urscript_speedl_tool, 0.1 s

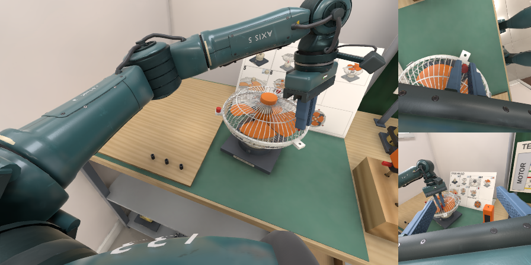R 423 89 73, -12 7 99, 99 -8 13, 110. L 237 277 315, 15 97 -21, -79 0 -61, 12. Base. Head 23 45. Camera 1344, 0 70 71, 100 0 0

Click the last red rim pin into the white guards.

speedl(in_tool([0.000, 0.000, 0.000, 0.00, 0.00, 0.00]), a=5) # right
rq_move(0) # right
speedl(in_tool([0.052, 0.006, 0.077, 0.00, 0.00, 0.00]), a=5) # left
rq_move(254) # left
set_base([0.000, 0.000, 0.00])
set_head([0.00, 0.00])
